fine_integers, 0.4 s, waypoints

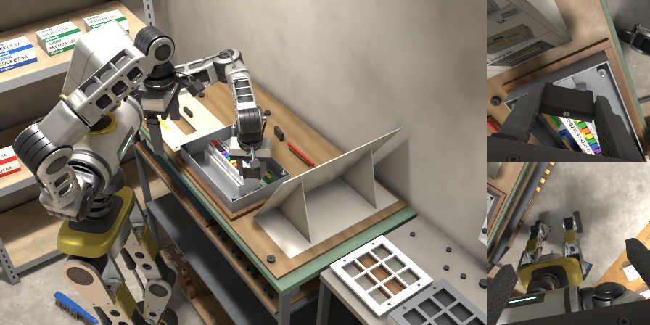R 297 -167 533, 0 0 -100, 0 -100 0, 110. L 429 97 203, -1 16 -99, -100 -9 0, 51. Base. Camera 664 -1083 1281, -16 74 -66, 98 19 -3
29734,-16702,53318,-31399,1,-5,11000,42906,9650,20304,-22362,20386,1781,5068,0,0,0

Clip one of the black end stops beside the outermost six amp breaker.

29751,-16692,53291,-31405,6,-9,11000,41665,17560,16487,-27568,13015,2729,4068,-1,-3,-3
